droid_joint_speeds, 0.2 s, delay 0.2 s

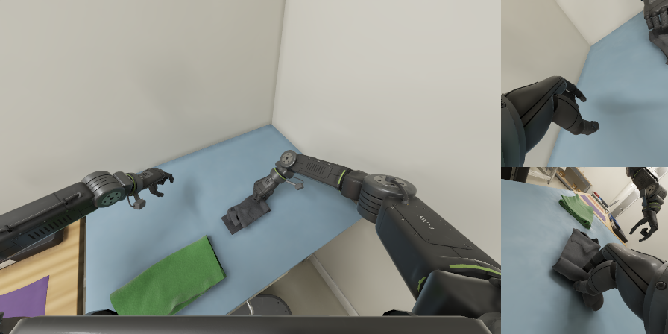R joints 61 22 -90 58 123 -65 -100, 481 -40 203, -8 16 -98, -45 88 18, 6, tips 12 24 105, 13 49 106, 6 37 63, -8 34 55, -18 33 50. L joints 19 75 -42 115 52 -31 20, 477 296 306, 15 -7 -99, -89 42 -17, 28, tips 13 -12 105, 13 -67 105, 5 -36 63, -8 -34 56, -18 -33 50. Torso joints 782. Base. Head 0 50. Camera 130 1 834, 64 0 -77, 0 -100 0

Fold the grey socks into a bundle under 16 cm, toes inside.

[0.14, 0.16, -0.07, 0.49, -0.15, 0.16, 0.38, 1.00, 0.009, 0.052, -0.024, 0.015, -0.069, -0.025, 0.000, 0.000, -0.013, -0.001, 0.001, -0.006, 0.000, 0.000, 0.000, -0.01, 0.01, 0.00, 0.01, -0.01, 0.01, 0.01, 0.66, 0.000, 0.000, 0.000, 0.000, 0.000, 0.000, 0.000, 0.000, 0.000, 0.000, 0.000, 0.000, 0.000, 0.000, 0.000, 0.000, 0.000, 0.000, 0.00, 0.00, 0.00]
